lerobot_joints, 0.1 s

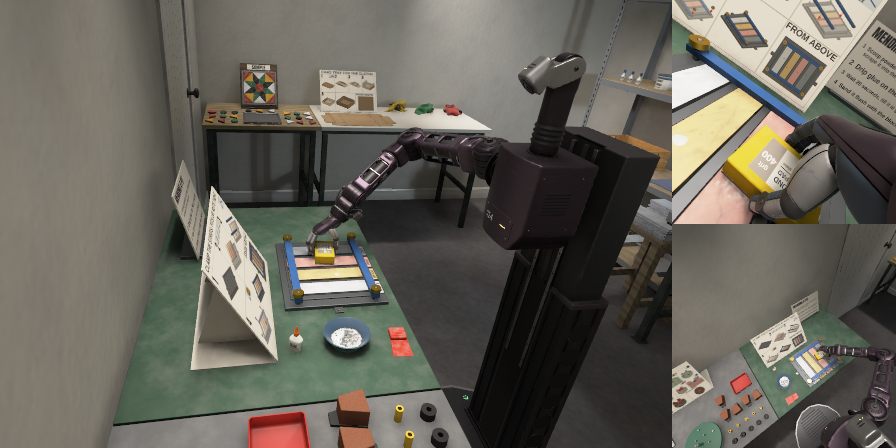R joints 69 71 -102 98 54 -24 50, 483 -309 41, -1 18 -98, 100 4 0, 53, tips 19 4 104, 17 71 105, 4 69 105, -11 67 102, -23 66 92. Torso joints 691. Base. Camera 721 868 765, -20 -86 -46, -98 19 7
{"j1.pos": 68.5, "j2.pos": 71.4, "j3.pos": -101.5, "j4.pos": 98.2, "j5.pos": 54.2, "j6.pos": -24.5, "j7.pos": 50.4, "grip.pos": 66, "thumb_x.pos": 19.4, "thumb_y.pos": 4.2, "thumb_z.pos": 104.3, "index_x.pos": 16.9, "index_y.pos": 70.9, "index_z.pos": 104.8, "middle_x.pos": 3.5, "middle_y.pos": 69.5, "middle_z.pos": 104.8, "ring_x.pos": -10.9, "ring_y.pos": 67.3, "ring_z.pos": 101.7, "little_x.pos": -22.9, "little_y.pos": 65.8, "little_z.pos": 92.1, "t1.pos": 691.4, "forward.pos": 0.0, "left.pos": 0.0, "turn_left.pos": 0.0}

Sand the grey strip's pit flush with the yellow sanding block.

{"j1.pos": 68.3, "j2.pos": 71.5, "j3.pos": -101.5, "j4.pos": 98.4, "j5.pos": 54.1, "j6.pos": -24.7, "j7.pos": 50.5, "grip.pos": 50, "thumb_x.pos": 19.0, "thumb_y.pos": 9.1, "thumb_z.pos": 104.3, "index_x.pos": 16.9, "index_y.pos": 68.4, "index_z.pos": 104.8, "middle_x.pos": 3.5, "middle_y.pos": 68.4, "middle_z.pos": 104.7, "ring_x.pos": -11.0, "ring_y.pos": 67.2, "ring_z.pos": 101.7, "little_x.pos": -22.9, "little_y.pos": 65.4, "little_z.pos": 92.1, "t1.pos": 691.3, "forward.pos": 0.1, "left.pos": 0.0, "turn_left.pos": 0.0}
